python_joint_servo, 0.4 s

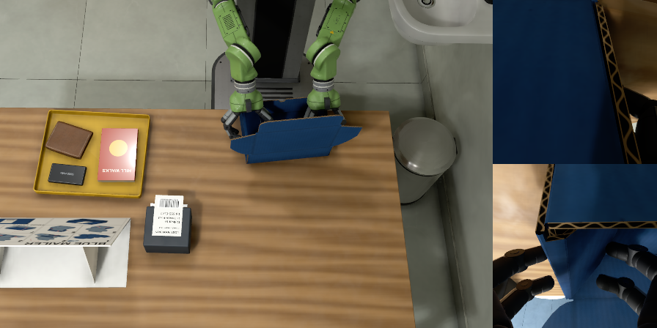R joints -14 -28 37 97 21 -85 -60, 502 -107 868, 57 9 -81, -15 99 0, 57, tips 18 -33 131, 18 40 138, -18 31 131, -18 -31 131. L joints -22 -34 41 92 3 -79 -34, 477 120 835, 59 10 -80, -15 99 1, 5, tips 19 13 129, 18 -8 129, -18 -8 129, -18 13 130. Torso joints 741. Base. Camera 1250 -186 2399, -40 4 -92, 1 100 4
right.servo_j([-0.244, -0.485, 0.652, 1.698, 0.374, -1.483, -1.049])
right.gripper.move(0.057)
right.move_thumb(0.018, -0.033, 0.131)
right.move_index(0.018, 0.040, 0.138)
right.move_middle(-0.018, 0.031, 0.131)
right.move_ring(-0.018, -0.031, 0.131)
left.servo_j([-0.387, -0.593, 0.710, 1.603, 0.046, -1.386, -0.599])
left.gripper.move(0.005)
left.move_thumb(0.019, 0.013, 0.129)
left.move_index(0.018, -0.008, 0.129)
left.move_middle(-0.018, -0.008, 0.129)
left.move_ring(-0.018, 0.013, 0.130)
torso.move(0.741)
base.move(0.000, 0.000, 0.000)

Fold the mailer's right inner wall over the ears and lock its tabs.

right.servo_j([-0.229, -0.468, 0.628, 1.675, 0.364, -1.437, -1.078])
right.gripper.move(0.051)
right.move_thumb(0.019, -0.029, 0.130)
right.move_index(0.018, 0.038, 0.138)
right.move_middle(-0.018, 0.024, 0.130)
right.move_ring(-0.018, -0.023, 0.130)
left.servo_j([-0.382, -0.603, 0.667, 1.604, -0.006, -1.278, -0.611])
left.gripper.move(0.000)
left.move_thumb(0.019, 0.000, 0.122)
left.move_index(0.018, 0.009, 0.116)
left.move_middle(-0.018, 0.009, 0.117)
left.move_ring(-0.018, -0.006, 0.117)
torso.move(0.740)
